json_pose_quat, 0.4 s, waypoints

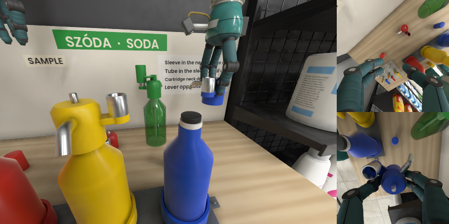R 483 -111 252, 0 1 -100, 100 6 0, 41, tips 0 -29 144, 12 29 146, -12 30 146. L 517 335 359, -1 0 -100, -50 -87 0, 40, tips 0 29 145, 12 -28 146, -12 -28 146. Base. Camera 200 -1 300, 93 -1 -37, -1 -100 0
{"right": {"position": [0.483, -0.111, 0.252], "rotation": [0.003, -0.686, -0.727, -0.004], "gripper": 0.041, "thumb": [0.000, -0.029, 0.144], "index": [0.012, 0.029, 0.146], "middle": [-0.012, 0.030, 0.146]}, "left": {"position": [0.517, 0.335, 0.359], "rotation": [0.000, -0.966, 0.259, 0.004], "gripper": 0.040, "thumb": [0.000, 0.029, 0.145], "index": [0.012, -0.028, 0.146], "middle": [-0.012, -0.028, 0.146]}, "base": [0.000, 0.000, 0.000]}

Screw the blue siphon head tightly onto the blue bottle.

{"right": {"position": [0.456, -0.090, 0.275], "rotation": [0.003, -0.379, -0.925, -0.004], "gripper": 0.026, "thumb": [0.000, 0.000, 0.133], "index": [0.012, 0.006, 0.139], "middle": [-0.012, 0.005, 0.138]}, "left": {"position": [0.517, 0.335, 0.361], "rotation": [0.001, -0.966, 0.259, 0.003], "index": [0.012, -0.027, 0.146]}}
